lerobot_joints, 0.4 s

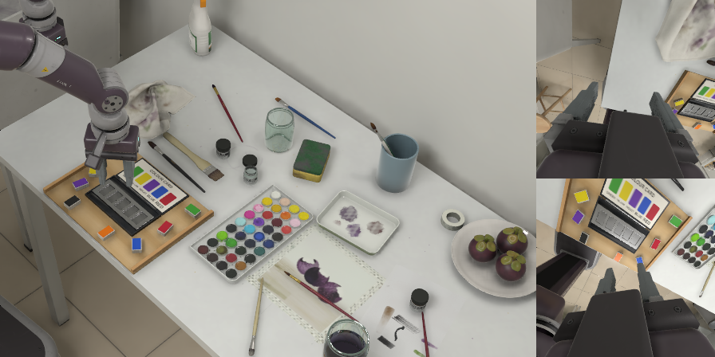R joints 27 4 15 118 1 44 -64, 332 -328 162, -1 1 -100, 59 -81 -2, 41. L joints -21 28 14 84 0 55 21, 477 27 147, 0 0 -100, 0 -100 0, 94. Torso joints 590. Base. Camera -373 -1198 1385, 54 39 -74, 62 -78 4
{"right_j1.pos": 27.3, "right_j2.pos": 4.5, "right_j3.pos": 14.6, "right_j4.pos": 117.7, "right_j5.pos": 0.6, "right_j6.pos": 44.0, "right_j7.pos": -63.9, "right_grip.pos": 44, "left_j1.pos": -21.3, "left_j2.pos": 27.8, "left_j3.pos": 13.8, "left_j4.pos": 83.8, "left_j5.pos": 0.0, "left_j6.pos": 54.7, "left_j7.pos": 21.3, "left_grip.pos": 100, "t1.pos": 589.6, "forward.pos": 0.0, "left.pos": 0.0, "turn_left.pos": 0.0}

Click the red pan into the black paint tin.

{"right_j1.pos": 32.3, "right_j2.pos": 19.8, "right_j3.pos": 17.8, "right_j4.pos": 106.1, "right_j5.pos": 0.2, "right_j6.pos": 36.3, "right_j7.pos": -114.6, "right_grip.pos": 44, "left_j1.pos": -21.3, "left_j2.pos": 27.7, "left_j3.pos": 13.7, "left_j4.pos": 83.9, "left_j5.pos": 0.0, "left_j6.pos": 54.7, "left_j7.pos": 21.3, "left_grip.pos": 100, "t1.pos": 589.6, "forward.pos": 0.0, "left.pos": 0.0, "turn_left.pos": 0.0}
